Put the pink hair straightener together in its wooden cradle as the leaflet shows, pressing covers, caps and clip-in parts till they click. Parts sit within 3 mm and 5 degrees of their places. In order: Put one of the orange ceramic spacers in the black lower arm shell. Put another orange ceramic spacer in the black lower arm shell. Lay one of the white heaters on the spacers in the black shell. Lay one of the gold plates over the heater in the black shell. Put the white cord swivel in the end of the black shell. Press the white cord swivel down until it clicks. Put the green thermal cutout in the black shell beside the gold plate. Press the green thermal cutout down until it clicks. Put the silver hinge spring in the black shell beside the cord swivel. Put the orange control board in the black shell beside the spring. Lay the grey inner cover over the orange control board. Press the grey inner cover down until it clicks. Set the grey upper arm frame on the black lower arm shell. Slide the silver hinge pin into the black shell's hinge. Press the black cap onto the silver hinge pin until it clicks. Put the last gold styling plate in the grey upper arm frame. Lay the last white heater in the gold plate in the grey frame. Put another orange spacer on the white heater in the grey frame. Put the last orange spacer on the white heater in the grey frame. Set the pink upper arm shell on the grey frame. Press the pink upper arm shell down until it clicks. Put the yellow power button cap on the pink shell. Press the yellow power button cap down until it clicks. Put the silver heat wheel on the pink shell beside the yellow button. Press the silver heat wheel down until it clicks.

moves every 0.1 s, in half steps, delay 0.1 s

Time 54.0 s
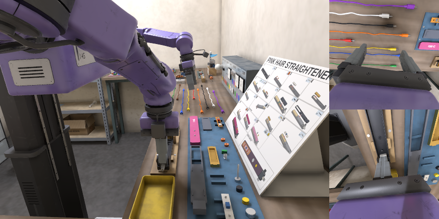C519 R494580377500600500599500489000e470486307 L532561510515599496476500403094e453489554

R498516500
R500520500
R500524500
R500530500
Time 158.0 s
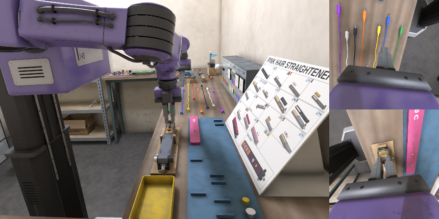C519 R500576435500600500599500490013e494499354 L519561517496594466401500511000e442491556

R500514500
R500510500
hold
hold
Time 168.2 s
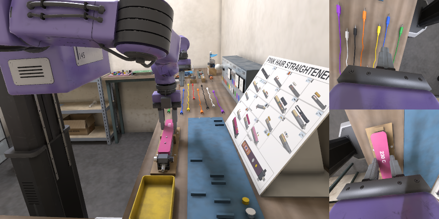C519 R499578425500600500599500490033e492497345 L519561517496594466401500511000e442491556

R500500500502500500510
R500500500502500500505
hold
hold
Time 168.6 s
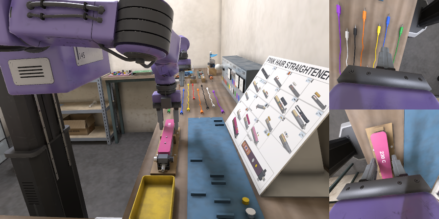C519 R499578425500600501599500490038e492497345 L519561517496594466401500511000e442491556

R500498500
R500486500
R500474494
R497474472
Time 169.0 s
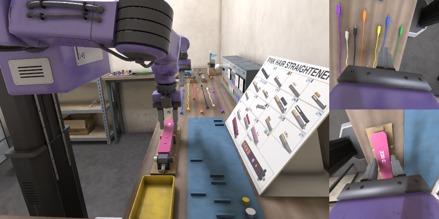C519 R499577425500600501599500490038e492497345 L519561517496594466401500511000e442491556

R494484448498500500500e486490449
R491494428
R490498423
R493500442
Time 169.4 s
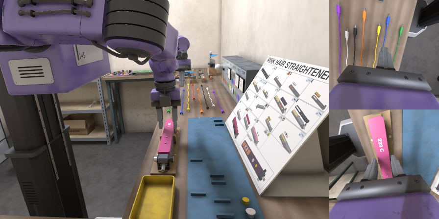C519 R499574417500600500599500490038e491495338 L519561517496594466401500511000e442491556

hold
hold
R500500498498500500462
hold
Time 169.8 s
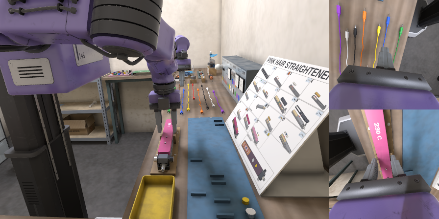C519 R498574411500600500599500490038e488494331 L519561517496594466401500511000e442491556

hold
hold
hold
R500508500
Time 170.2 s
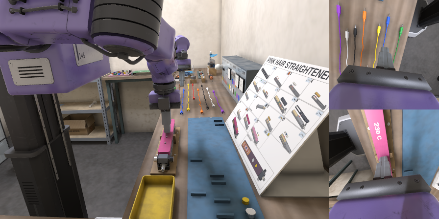C519 R498574411500600500599500490000e488494332 L519561517496594466401500511000e442491556

R500516500
R500522500
R500522500
R500524500
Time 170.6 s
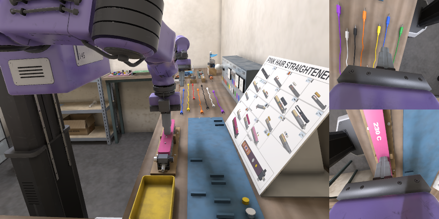C519 R498576411500600500599500490000e488495332 L519561517496594466401500511000e442491556

R500530500
hold
hold
hold
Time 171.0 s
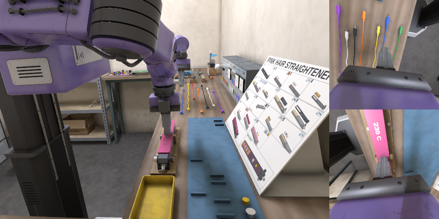C519 R498576411501600500599499490000e488495332 L519561517497594466401500511000e442491556

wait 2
R500526498
R500514498
R500504498
R500502498
hold
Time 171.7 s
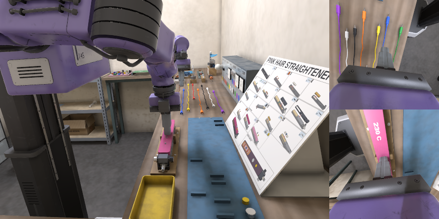C519 R498576411501600500599499490000e488495332 L519561517496594466401500511000e442491556

hold
hold
R500494498
R500486504
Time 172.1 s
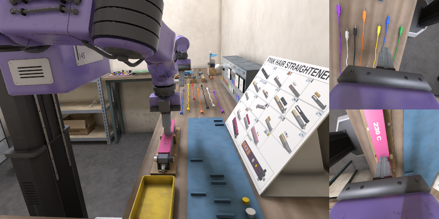C519 R498576411500600500599500490000e488495332 L519561517496594466401500511000e442491556

R503484532
R507488566
R510496593
R509500599
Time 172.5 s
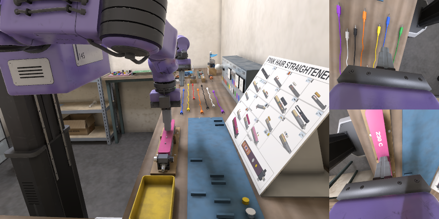C519 R499574417500600500599500490000e490494336 L519561517496594466401500511000e442491556

R507502574
R504506540
R501510512
R500514500
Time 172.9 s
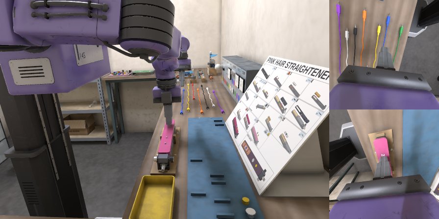C519 R500575429500600499599500490000e493496348 L519561518496594466401500511000e442491556

R500518500
R500522500
R500518500
R500514500
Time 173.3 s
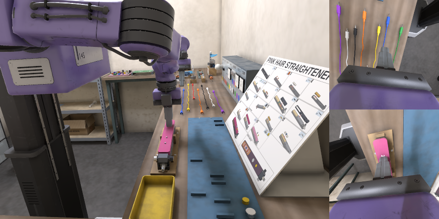C519 R500576429500600499599500490000e493497349 L519561517496594466401500511000e442491556

R500508500
R500502500
R500500500
hold
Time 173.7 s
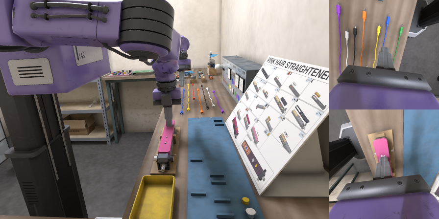C519 R500576429500600499599500490000e493497349 L519561517496594466401500511000e442491556

hold
R500492500
R502482496
R511462476
R522448451
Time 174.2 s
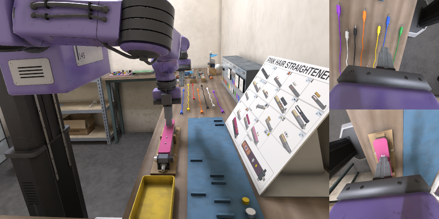C519 R500575429500600500599500490000e493496348 L519561517496594466401500511000e442491556

R534452419
R545464396500500500528e470476405
R550480380e463482400
R554490376
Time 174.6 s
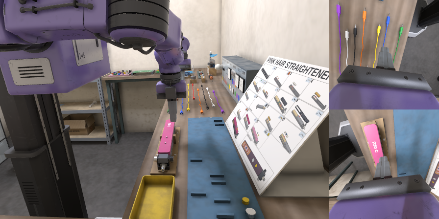C519 R505568418500600500599500490000e491491338 L519561518496594466401500511000e442491556

R554498374
R554500374
R554504374
R554506374
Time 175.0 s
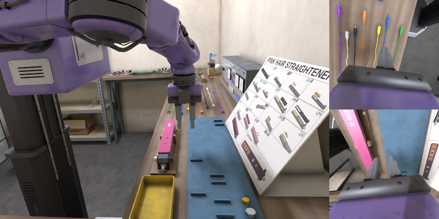C519 R514567398500600500599500490028e483489323 L519561517496594466401500511000e442491556

R554510374
R554512376
R552516376
R552520376
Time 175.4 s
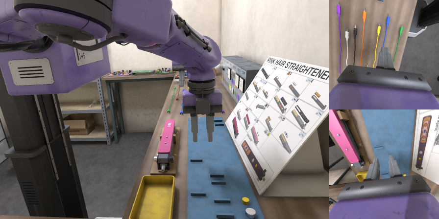C519 R523568377500600500599500490028e476487312 L519561517496594466401500511000e442491556

R552522376
R552528378e475514475
R549534384e479522483
R545540398e486524489
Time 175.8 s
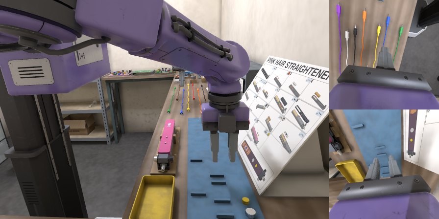C519 R531572357500600500599500490028e470488307 L519561517496594466401500511000e442491556

R534546423e496522498
R520548453
R509536478
hold
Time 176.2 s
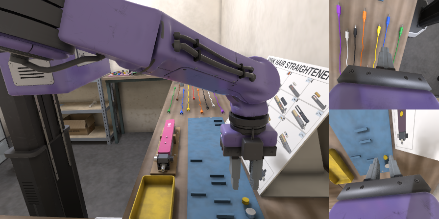C519 R538579343500600500599500490028e469492306 L519561517496594466401500511000e442491556

hold
R500502498
hold
hold
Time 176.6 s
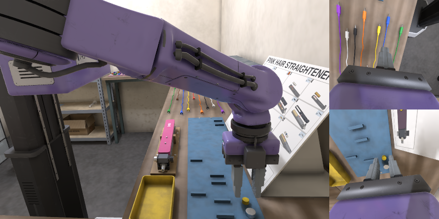C519 R538581342500600500599500490028e470493307 L519561517496594466401500511000e442491556

R498506500
R498514500502502500500
R498524500
R500530500
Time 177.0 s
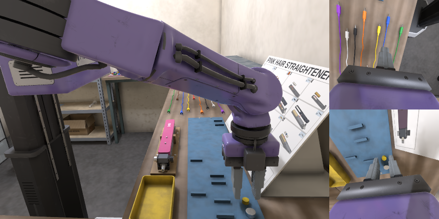C519 R538583342500600500599500489028e470493307 L519561517496594466401500511000e442491556

R500526500500500500500
hold
R500508500
hold
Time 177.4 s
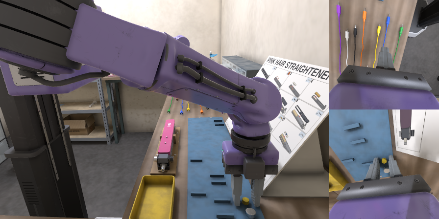C519 R538587342500600500599500489028e470495307 L519561517496594466401500511000e442491556

hold
R500500500500500500472
hold
hold
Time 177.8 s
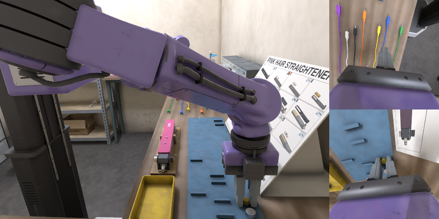C519 R538587342500600500599500489013e470496307 L519561517496594466401500511000e442491556

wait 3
R485468519
R468438541
R445424568
R426430587
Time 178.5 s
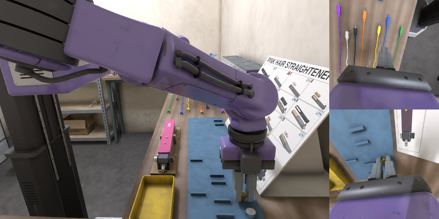C519 R536583345500600500599500489013e469493306 L519561517496594466401500511000e442491556

R415444600
R411454606
R409462610
R407468612e517496515
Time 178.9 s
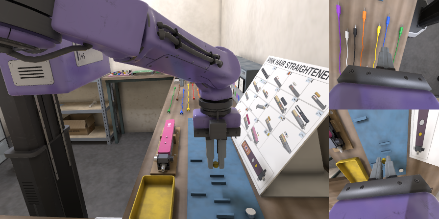C519 R524572359501600500599499489013e467488304 L519561517496594466401500511000e442491556

R405474614
R405482614
R409492610
R415504602
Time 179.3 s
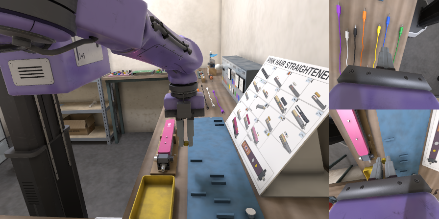C519 R508568378500600500599499489013e470488307 L519561517496594466401500511000e442491556

R436522575
R460538546
R481534521
hold
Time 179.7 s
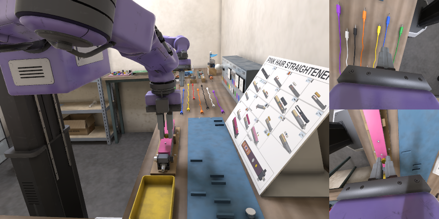C519 R497570392500600500599500489013e477490314 L519561518496594466401500511000e442491556

R498508502
hold
hold
hold
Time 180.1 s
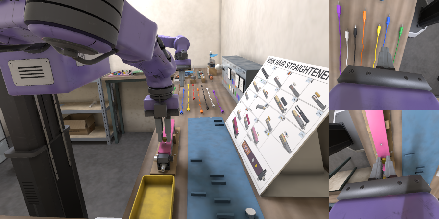C519 R496573393500600500599500489013e478491315 L519561517496594466401500511000e442491556

R502502500
R502504502500498502500
R502510502
R500516502
R500514500
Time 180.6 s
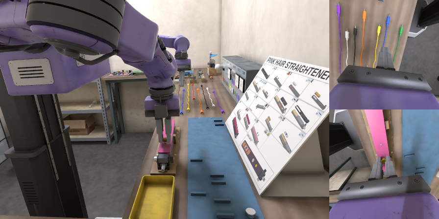C519 R496574393499600500599501490013e478492315 L519561517496594466401500511000e442491556

hold
hold
R500502500
hold
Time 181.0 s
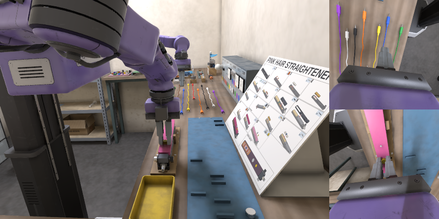C519 R496575393499600500599501490013e478492316 L519561517496594466401500511000e442491556

hold
R500502500500500500510
R500502500500500500505
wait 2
R500492500
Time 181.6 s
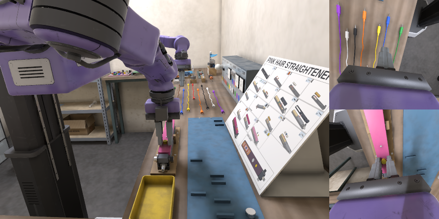C519 R496576393499600500599501490018e478493316 L519561517496594466401500511000e442491556

R500478500
R500472500
R500478500500502498500
hold
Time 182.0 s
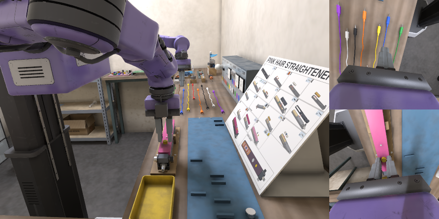C519 R496573393499600500599501490018e478491315 L519561517496594466401500511000e442491556

hold
R500500500
hold
R500500500500500500482
hold
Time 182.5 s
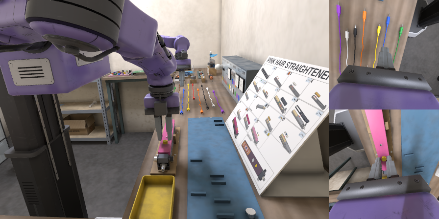C519 R496572393500600500599500489018e478491315 L519561517496594466401500511000e442491556

hold
hold
R500504500
R500512500
R498520500
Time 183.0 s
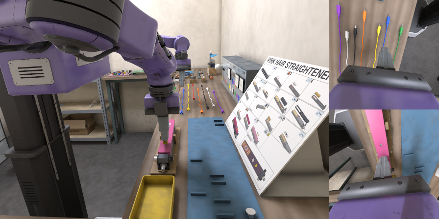C519 R496572393500600500599500489000e478491315 L519561517496594466401500511000e442491556

R498522500
R498524500e500520502
R498528500
R500528500
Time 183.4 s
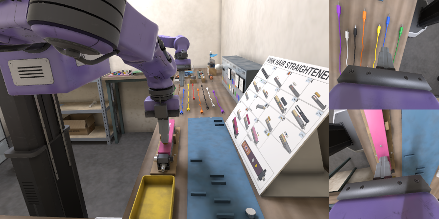C519 R496574393501600500599499489000e478492315 L519561517496594466401500511000e442491556

hold
R498528500
hold
hold
hold
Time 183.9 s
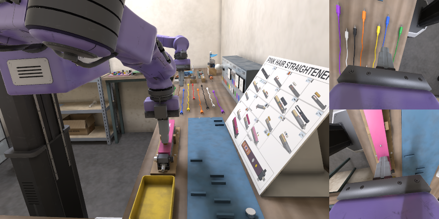C519 R496574393501600500599499489000e478493315 L519561517496594466401500511000e442491556

R498522498
R498508498
R498502498
hold
hold
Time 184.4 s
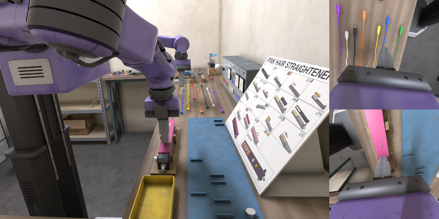C519 R496574393500600500599500489000e478492315 L519561518496594466401500511000e442491556

hold
hold
hold
R500494500
R502482496
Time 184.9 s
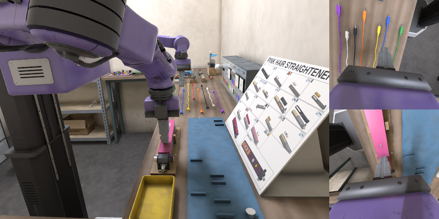C519 R496574393500600500599500489000e478492315 L519561517496594466401500511000e442491556

R515466477
R532454453500500500532
R551462426
R566476407
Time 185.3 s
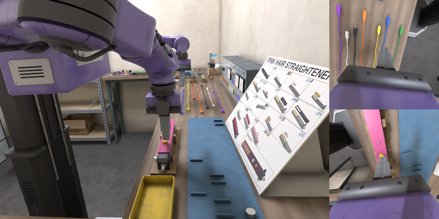C519 R498570390500600500599500489007e476490313 L519561518496594466401500511000e442491556

R573492393
R577502389
R577508389
R577512387
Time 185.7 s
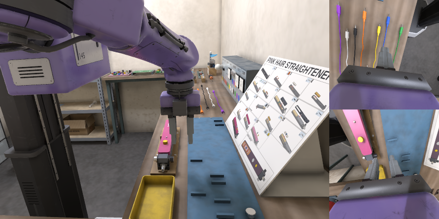C519 R509567374500600501599500489032e468487305 L519561517496594466401500511000e442491556

R575516387
R575520389
R575524389e494516494
R575530391
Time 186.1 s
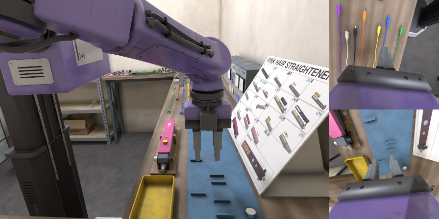C519 R522569356500600501599500489032e464487302 L519561517496594466401500511000e442491556

R571536397
R564542409
R547546432
R530548459
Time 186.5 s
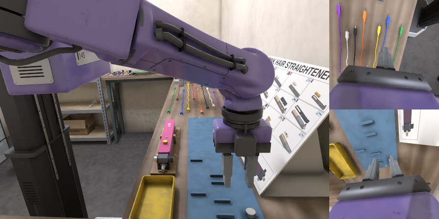C519 R534575339499600501599501489032e465490303 L519561517496594466401500511000e442491556

R513536481
hold
hold
hold
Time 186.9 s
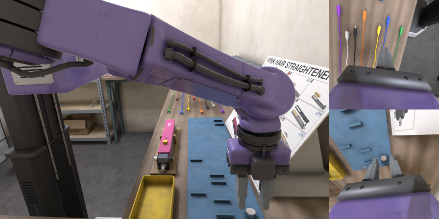C519 R538581334500600500599500489032e467492304 L519561517496594466401500511000e442491556

hold
R500506502498498500500
R498514502
R498524502
R498532502
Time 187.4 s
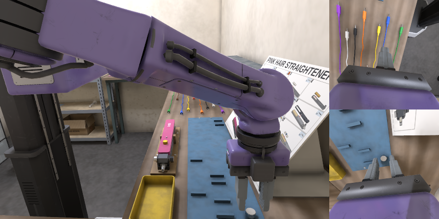C519 R538582334500600500599500490032e467493304 L519561517496594466401500511000e442491556

R498528500
R500518500
hold
hold
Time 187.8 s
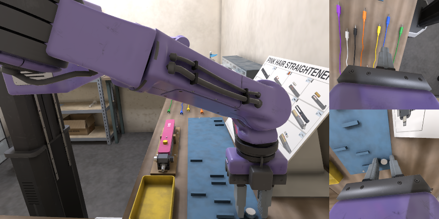C519 R538586334500600499599500490032e468495305 L519561517496594466401500511000e442491556

hold
R498500500500500500468
hold
hold
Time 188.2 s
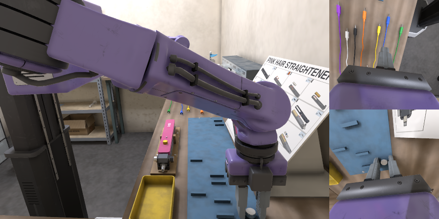C519 R538587334500600499599500490017e468495305 L519561517496594466401500511000e442491556

hold
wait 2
R489474522
R476448545
R459434572
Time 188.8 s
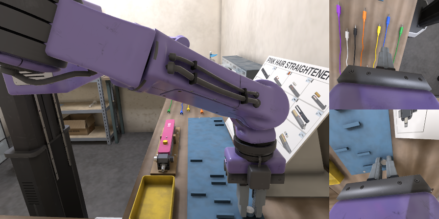C519 R537585336500600499599500490017e468494305 L519561517496594466401500511000e442491556

R448438592
R439448603
R437456607
R435462611
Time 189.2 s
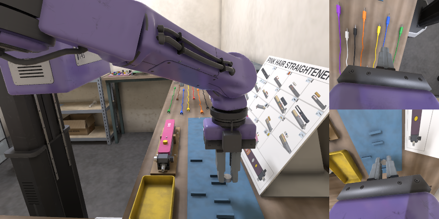C519 R527574352500600499599500490017e466488303 L519561517496594466401500511000e442491556

R435466611e517496513
R435472613
R435476613
R435480615
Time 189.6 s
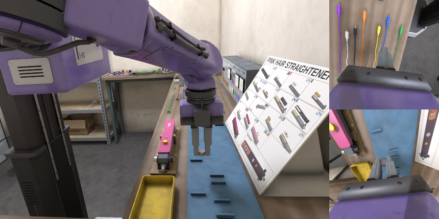C519 R518569368500600499599500490017e468488305 L519561517496594466401500511000e442491556

R433482615
R433486615
R433492615
R435502609
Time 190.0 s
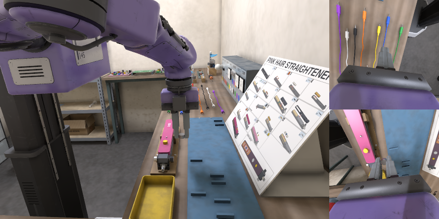C519 R507567387500600499599500490017e475487312 L519561517496594466401500511000e442491556

R443514599
R459528570
R476540541
R489534516
